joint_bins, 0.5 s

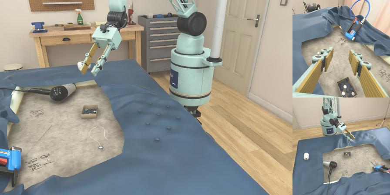R joints -5 34 142 137 51 3, 695 243 1030, 56 59 -58, 73 -69 1, 52. Torso joints 149. Base. Camera 765 1291 1375, -29 -85 -44, -95 32 -1

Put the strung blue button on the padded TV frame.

94 142 107 129 123 133 68 128 128 128 128
